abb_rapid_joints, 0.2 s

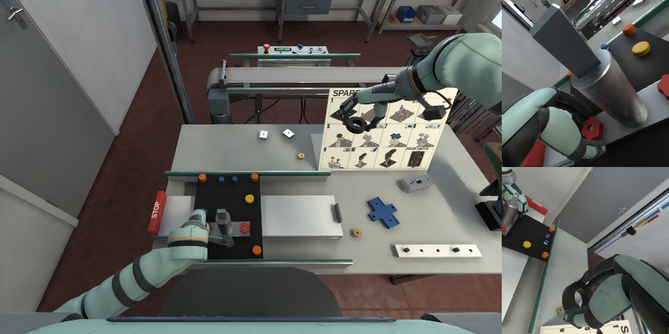R joints 47 72 -38 105 118 -74 -3, 459 -251 342, 0 0 -100, 50 87 0, 38, tips 13 13 104, 18 63 105, 3 64 105. L joints 1 28 -50 124 16 -105 106, 292 129 89, 1 -7 -100, -96 -29 1, 37, tips 13 -15 105, 20 -64 106, 5 -64 105. Torso joints 377. Base. Head 0 54. Camera 75 0 718, 57 0 -82, 0 -100 0
T_ROB_R: MoveAbsJ [47.0,72.5,-38.3,105.3,118.5,-74.2,-2.9], vmax, fine, tool0;
T_ROB_R: g_MoveTo 38.2;
T_ROB_R: Set_thumb [12.9,12.9,104.4];
T_ROB_R: Set_index [18.0,63.2,105.3];
T_ROB_R: Set_middle [3.4,64.2,105.0];
T_ROB_L: MoveAbsJ [0.5,27.9,-50.5,123.5,16.2,-104.5,106.2], vmax, fine, tool0;
T_ROB_L: g_MoveTo 36.7;
T_ROB_L: Set_thumb [12.5,-14.5,104.5];
T_ROB_L: Set_index [19.8,-64.0,105.6];
T_ROB_L: Set_middle [5.5,-63.7,104.9];
Set_torso [377.2];
Set_base [0.0,0.0,0.0];
Set_head [0.1,54.3];

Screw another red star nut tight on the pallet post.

T_ROB_R: MoveAbsJ [47.1,72.5,-38.2,105.3,118.5,-74.2,-2.9], vmax, fine, tool0;
T_ROB_R: g_MoveTo 23.5;
T_ROB_R: Set_thumb [14.1,29.9,101.4];
T_ROB_R: Set_index [16.8,52.8,103.3];
T_ROB_R: Set_middle [4.5,57.7,103.3];
T_ROB_L: MoveAbsJ [-3.6,17.5,-45.6,120.6,13.2,-114.9,113.9], vmax, fine, tool0;
T_ROB_L: g_MoveTo 30.9;
T_ROB_L: Set_thumb [12.5,-18.5,104.5];
T_ROB_L: Set_index [19.8,-59.5,105.5];
T_ROB_L: Set_middle [5.5,-60.2,104.9];
Set_base [0.0,-0.1,0.0];
